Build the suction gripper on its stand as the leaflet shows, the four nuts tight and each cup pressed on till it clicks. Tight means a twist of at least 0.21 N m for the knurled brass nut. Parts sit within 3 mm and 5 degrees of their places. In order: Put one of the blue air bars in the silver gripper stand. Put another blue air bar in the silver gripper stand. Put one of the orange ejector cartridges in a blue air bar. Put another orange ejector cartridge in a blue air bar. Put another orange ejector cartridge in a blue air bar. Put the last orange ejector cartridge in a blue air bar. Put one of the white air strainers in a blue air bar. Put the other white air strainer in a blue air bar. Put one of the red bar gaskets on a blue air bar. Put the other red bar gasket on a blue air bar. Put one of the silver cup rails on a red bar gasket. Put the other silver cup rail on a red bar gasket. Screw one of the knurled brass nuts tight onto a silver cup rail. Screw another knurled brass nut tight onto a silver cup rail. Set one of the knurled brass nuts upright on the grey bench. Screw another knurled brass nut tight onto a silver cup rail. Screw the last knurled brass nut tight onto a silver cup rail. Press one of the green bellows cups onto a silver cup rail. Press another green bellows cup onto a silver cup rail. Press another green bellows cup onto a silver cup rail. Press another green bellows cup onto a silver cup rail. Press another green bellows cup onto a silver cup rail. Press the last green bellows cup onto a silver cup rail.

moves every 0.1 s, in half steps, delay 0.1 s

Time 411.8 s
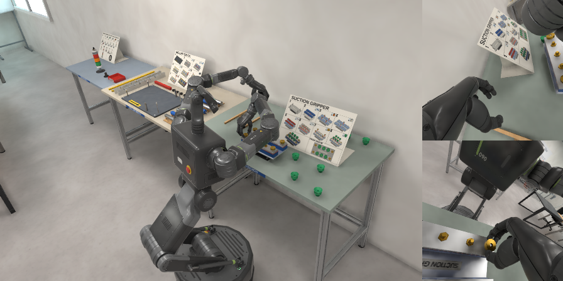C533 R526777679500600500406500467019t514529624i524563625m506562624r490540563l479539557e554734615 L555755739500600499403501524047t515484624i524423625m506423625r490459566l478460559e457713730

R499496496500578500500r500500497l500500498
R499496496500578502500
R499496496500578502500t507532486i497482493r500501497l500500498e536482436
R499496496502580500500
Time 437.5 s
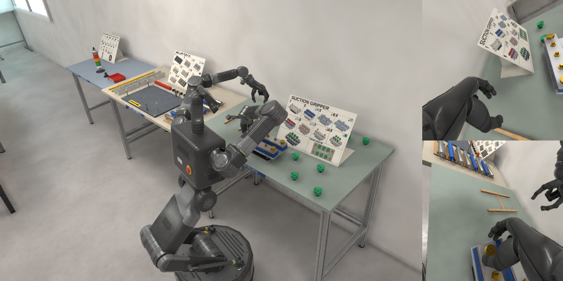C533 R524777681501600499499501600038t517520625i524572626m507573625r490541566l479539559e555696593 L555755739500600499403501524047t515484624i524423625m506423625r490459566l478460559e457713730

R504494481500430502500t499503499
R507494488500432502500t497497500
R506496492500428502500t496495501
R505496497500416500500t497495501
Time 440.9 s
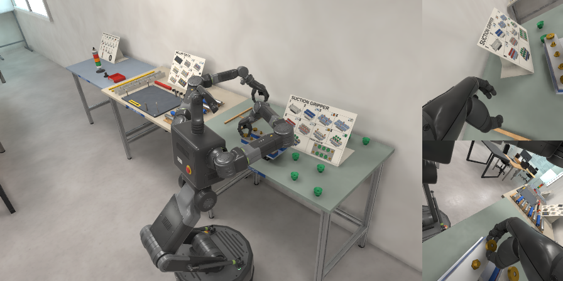C533 R526778678501600499416501555018t511529624i525561625m506565625r490541558l479540552e567729595 L555755739500600499403501524047t515484624i524423625m506423625r490459566l478460559e457713730

R502496501502580500500
R502496500502578500500r499501499
R504496499502562500500e478418485
R504496499502540500500
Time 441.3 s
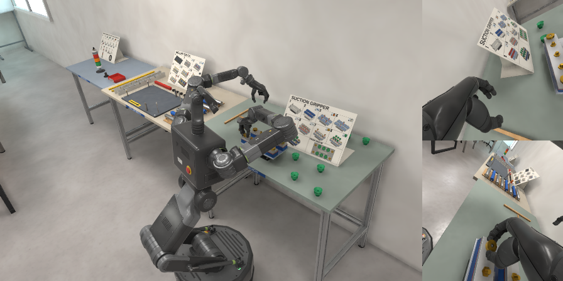C533 R525778679500600499457501590018t511529624i524561625m507565625r490542556l478541551e567716588 L555755739500600499403501524047t515484624i524423625m506423625r490459566l478460559e457714730

R504496499502528500500t510534486r500501499
R506496499502524500500
R506496499500524498500
R506496499500524498500
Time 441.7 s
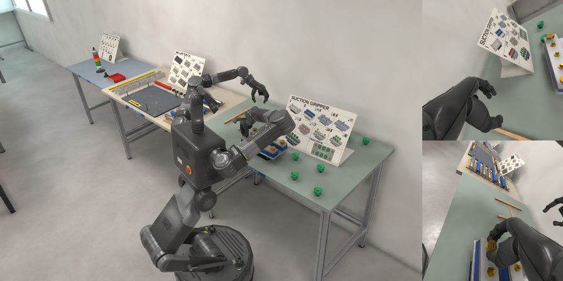C533 R525778679499600500475499597018t511529624i524561625m507565625r490543556l478541551e564706587 L555755739500600499403501524047t515484624i524423625m506423625r490459566l478460559e457713730

R506496499500524498500t512534485e475462508
R500498498500500500500
hold
hold
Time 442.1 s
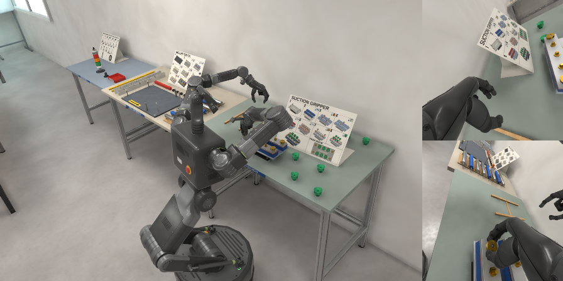C533 R525778679499600500481500598018t513529624i523560625m507565625r490543556l478541551e561701588 L555755739500600499403501524047t515484624i524423625m506423625r490459566l478460559e457713730

hold
hold
R501498496500504500500
R501498496500520500500
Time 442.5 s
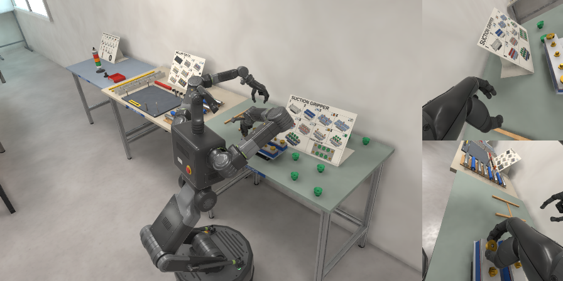C533 R525778679499600500481500598018t514530624i523561625m507565625r490543556l478541551e561702588 L555755739500600499403501524047t515484624i524423625m506423625r490459566l478460559e457713730

R501498498500538500500e472464513
R501498498500548498500e479478515
R501498498500548498500
R503498497500532500500t512533486m498479491
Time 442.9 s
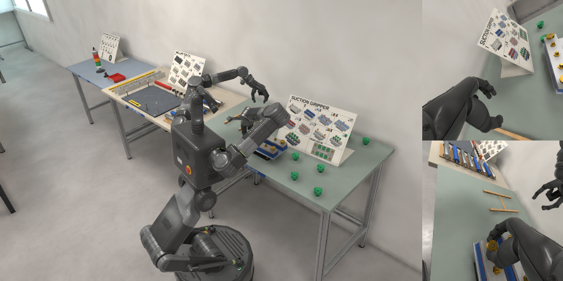C533 R524778679499600500505500600018t511530623i523560625m508566625r490543556l478541551e558698589 L555755739500600499403501524047t515484624i524423625m506423625r490459566l478460559e457713730

hold
Rt516533485i498488495m497478490
hold
hold
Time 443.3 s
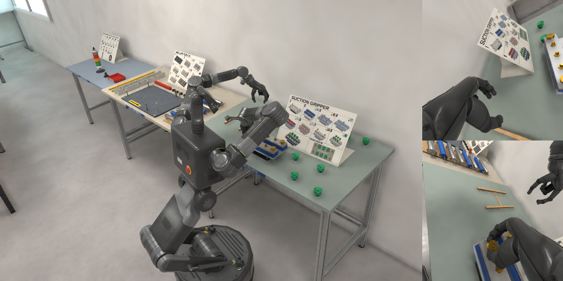C533 R524778679499600500514500599018t510530623i524559624m507567625r490543556l478541551e557697591 L555755739500600499403501524047t515484624i524423625m506423625r490459566l478460559e457714730

R505494497t509518495i499494498m500488496
R503492497t499500500i499500500m501500500
R503490497t498499500i499500500m502501500
R501488498t499498500i499501500m501502500
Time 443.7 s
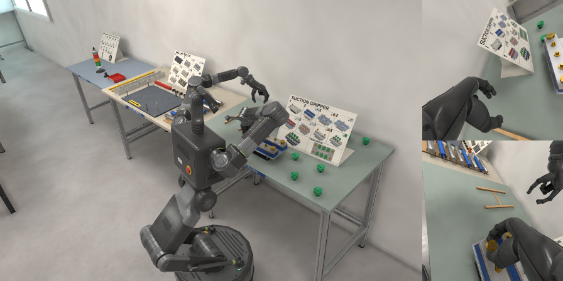C533 R525777679499600500514500599020t510529624i525561625m506567626r490543556l478541551e557696591 L555755739500600499403501524047t515484624i524423625m506423625r490459566l478460559e457714730

R503488497t500498499i499501499m501502499
R501488496t500498499i499501499m501502499
R501484496t502492500i499509499m501507499r500499504l500500502
R503476495t504488501i500516500m500512500l500499503
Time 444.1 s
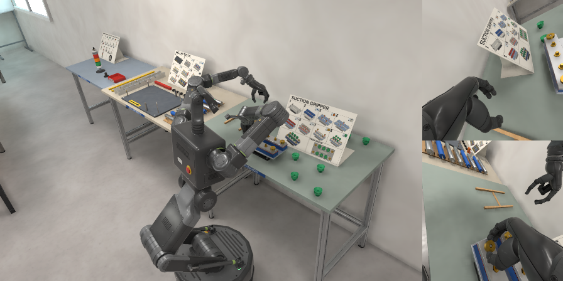C533 R525775679499600500515500599026t510526623i524565625m507570625r490543556l478541551e556696590 L555755739500600499403501524047t515484624i524423625m506423625r490459566l478460559e457713730

R518466488t504487501i499520500m499512500r500498507l501498506
R537460475i500511500m499507500
R569468453500504500500t502495500i500503500m499502500r500500504l500500503
R598482436500506500500r500500502l500500502
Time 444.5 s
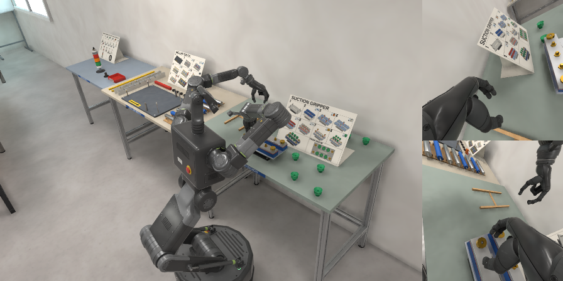C533 R530769676499600500515500599054t514513624i523583625m507582625r490541563l479539557e558694584 L555755739500600499403501524047t515484624i524423625m506423625r490459566l478460559e457714730

R616490425500508500500r500500502l500500502e536522401
R620494424500508500500e528524401
R618494425500510498500r500500502
R616496425498510499500
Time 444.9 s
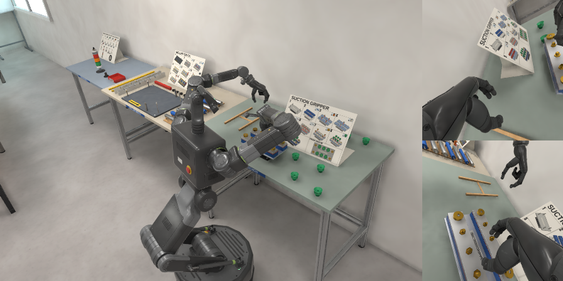C533 R555767661499600501521500598055t515512624i524582625m506582625r490541565l479539559e565698564 L555755738500600499403501524047t515484624i524423625m506423625r490459566l478460559e457713730

R618494427500510498500
R620496424500510500500e509540424
R614514427500510500500e506538437
R604534434500508498500e505538453
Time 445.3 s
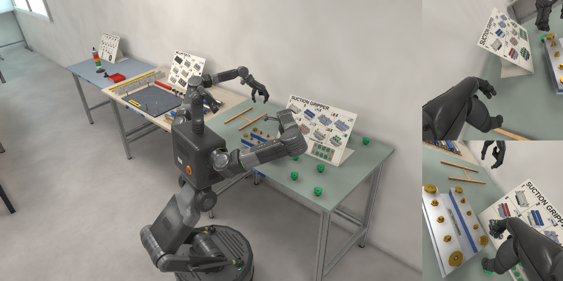C533 R579767646500600500528500596055t515512624i524581625m506582625r490541566l479539559e568707546 L555755739500600499403501524047t515484624i524423625m506423625r490459566l478460559e457714730

R573562454498506499500
R539578474498506499500
R514574490
R501554496
